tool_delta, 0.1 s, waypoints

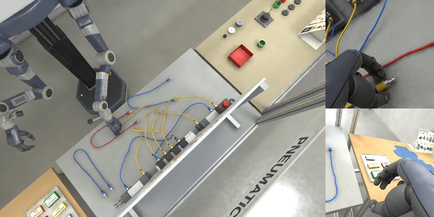R -716 1072 70, 28 94 -19, 8 -21 -97, 28, tips 15 25 124, 24 68 125, 6 68 125, -10 40 66, -21 39 60. L -327 1318 169, -8 99 -11, -65 3 76, 27, tips 15 -26 124, 23 -68 126, 6 -68 125, -10 -40 66, -22 -39 60. Base. Camera 2173, 0 97 24, 100 0 0

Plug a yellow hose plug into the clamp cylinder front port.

R501500500500500500501t500500500i500500500m500500500r500500500l500500500 L500500501500500498496t500497501i500505500m500503501r500500500l500500500 B500500500
